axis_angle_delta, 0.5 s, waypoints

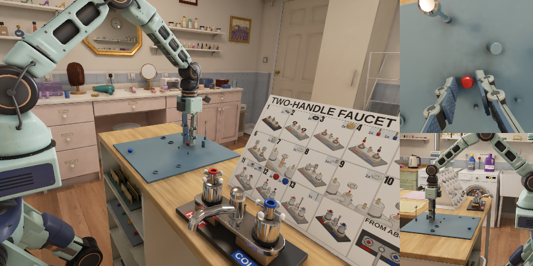R 575 78 36, 1 0 -100, 9 -100 0, 31. Base. Camera 90 -685 362, 55 77 -31, 82 -57 3

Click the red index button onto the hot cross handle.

position: 0.0 0.0 0.0; rotation: -0.80 0.60 0.05 0.6; gripper: 0.8
base: 0.0 0.0 0.0
